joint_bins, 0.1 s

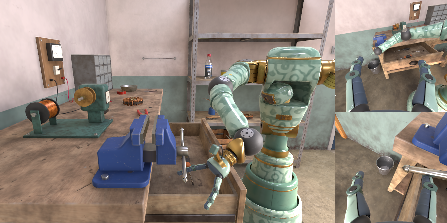R joints 88 23 -109 53 -149 68 1, 623 -265 882, 61 -63 -49, -62 -76 20, 83, tips 0 -50 96, 0 52 96. L joints 47 33 11 126 -71 88 -111, 331 123 1152, 21 -96 -21, -97 -18 -17, 83, tips 0 50 96, 0 -49 97. Torso joints 339. Camera 992 -191 1162, -90 -33 -27, -34 94 0

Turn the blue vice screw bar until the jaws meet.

134 127 130 126 133 130 120 255 128 128 128 128 128 128 128 128 128 128 128 128 128 255 128 128 128 128 128 128 128
